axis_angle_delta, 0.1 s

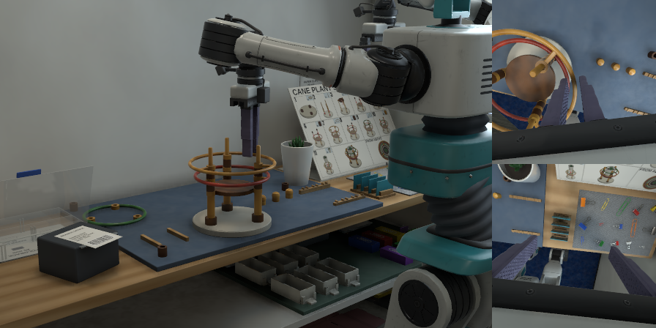R 435 -220 304, 0 0 -100, 0 -100 0, 128. L 455 235 172, 1 0 -100, 43 -90 1, 20. Base. Camera -804 1261 552, 75 -61 -25, -63 -78 0

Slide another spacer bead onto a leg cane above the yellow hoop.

right position: 0.0 0.0 0.0
left position: 0.0 0.0 0.4; rotation: 0.28 -0.29 0.92 0.1
base: 0.0 0.0 0.0
